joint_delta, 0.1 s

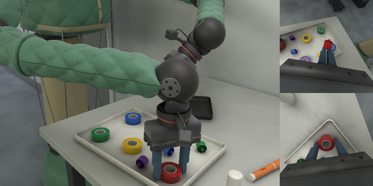R joints 58 39 -61 66 -116 87 -129, 940 -418 21, 0 -1 -100, -50 -87 1, 51. L joints 78 7 -94 69 125 -67 100, 773 -265 133, -45 -54 -71, -77 64 0, 5. Torso joints 747. Camera 1197 -813 392, -61 70 -37, 75 66 0

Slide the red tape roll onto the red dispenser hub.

R500500500501500500501490 L500500500500500500500496
